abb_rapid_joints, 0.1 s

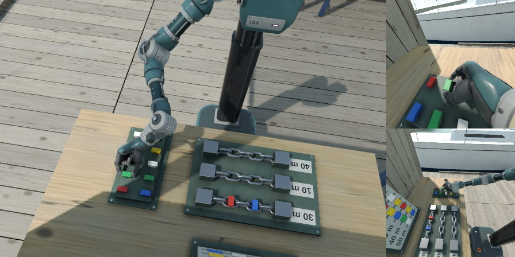R joints 25 41 -32 86 -7 -73 135, 640 -392 36, 69 -1 -72, -1 -100 1, 16, tips 15 24 124, 15 68 125, 7 44 69, -10 40 62, -21 40 55. Torso joints 763. Base. Camera 1002 -150 986, -52 -3 -85, -14 99 5
MoveAbsJ [25.4,40.7,-31.7,85.6,-6.6,-72.7,134.9], vmax, fine, tool0;
g_MoveTo 16.2;
Set_thumb [15.0,24.5,123.8];
Set_index [15.2,68.0,124.8];
Set_middle [6.7,43.5,69.3];
Set_ring [-9.8,39.9,61.5];
Set_little [-20.7,40.0,55.1];
Set_torso [762.6];
Set_base [0.0,0.0,0.0];

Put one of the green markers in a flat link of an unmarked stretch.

MoveAbsJ [25.6,41.1,-31.2,87.0,-6.0,-74.0,134.0], vmax, fine, tool0;
g_MoveTo 1.5;
Set_thumb [16.2,40.8,119.8];
Set_index [17.2,51.9,120.1];
Set_middle [6.7,43.5,66.3];
Set_ring [-9.8,39.9,58.5];
Set_little [-20.9,39.4,54.0];
